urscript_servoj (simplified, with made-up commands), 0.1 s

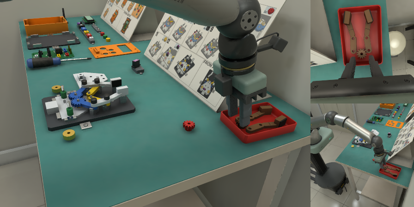R joints -1 61 -9 49 9 57 -3, 792 -41 40, 23 -2 -97, -6 -100 1, 31. Torso joints 489. Camera 410 -401 363, 38 77 -52, 90 -43 3
servoj([-0.0146, 1.0608, -0.1630, 0.8615, 0.1578, 0.9932, -0.0579])
rq_move(182)
set_torso([0.489])

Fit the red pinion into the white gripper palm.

servoj([-0.0141, 0.9940, -0.1402, 0.9503, 0.1330, 1.0222, -0.1629])
